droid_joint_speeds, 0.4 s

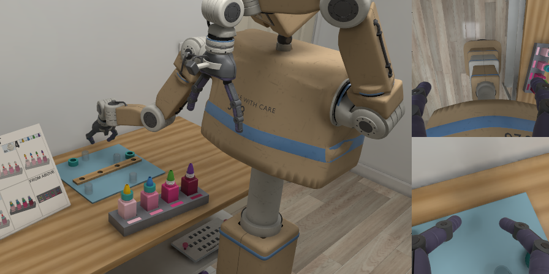R joints 5 26 77 58 27 -52 96, 21 -814 76, -20 -51 -83, -94 35 1, 49, tips 0 -33 146, 0 33 146. L joints 155 -6 -110 89 -60 65 -79, 283 19 549, 0 0 -100, 0 -100 0, 126, tips 0 75 146, 0 -74 147. Torso joints 724. Base. Camera 1024 672 973, -67 -60 -44, -70 72 7

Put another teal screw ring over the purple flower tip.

[0.00, 0.00, 0.01, 0.00, -0.01, 0.00, 0.00, 0.61, 0.000, 0.000, 0.000, 0.000, 0.000, 0.000, 0.00, 0.00, 0.01, 0.01, 0.00, 0.00, 0.01, 0.00, 0.000, 0.000, 0.000, 0.000, 0.000, 0.000, 0.000, 0.183, 0.000, 0.003]
